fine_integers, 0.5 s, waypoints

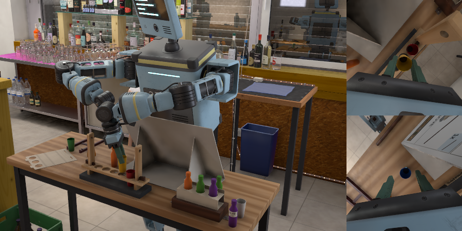R 274 -166 112, -23 15 -96, 53 85 0, 59. L 474 13 132, -13 25 -96, 88 47 0, 36. Base. Camera 1643 918 791, -83 -47 -31, -50 87 1
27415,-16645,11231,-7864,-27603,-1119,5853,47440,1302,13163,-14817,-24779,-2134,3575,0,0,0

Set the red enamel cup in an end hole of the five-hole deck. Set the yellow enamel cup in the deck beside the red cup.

26944,-16277,9730,-7838,-27594,-1155,5853,47577,1321,13264,-14796,-24839,-2137,84,8,14,2
